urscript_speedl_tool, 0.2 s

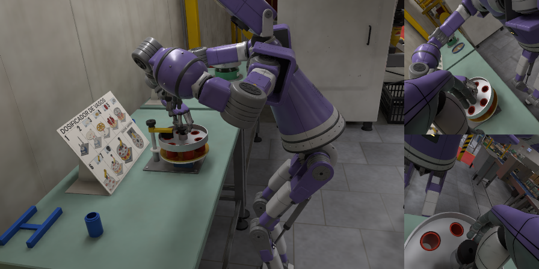R -120 547 1213, 0 100 -1, 73 -1 -68, 46, tips 15 16 124, 24 77 125, 7 77 125, -10 40 66. L -119 379 995, 0 100 -1, -23 -1 -97, 45, tips 15 -17 124, 23 -77 125, 6 -77 125, -10 -40 66. Base. Camera 713, -3 43 90, 100 8 0

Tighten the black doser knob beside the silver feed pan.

speedl(in_tool([0.008, -0.001, 0.000, 0.02, -0.01, -2.11]), a=5) # right
rq_move(133) # right
set_thumb([0.000, 0.000, 0.000]) # right
set_index([0.000, 0.000, 0.000]) # right
set_middle([0.000, 0.000, 0.000]) # right
set_ring([0.000, 0.000, 0.000]) # right
speedl(in_tool([0.000, 0.000, 0.000, 0.00, 0.00, 0.00]), a=5) # left
rq_move(136) # left
set_thumb([0.000, 0.000, 0.000]) # left
set_index([0.000, 0.000, 0.000]) # left
set_middle([0.000, 0.000, 0.000]) # left
set_ring([0.000, 0.000, 0.000]) # left
set_base([0.000, 0.000, 0.00])
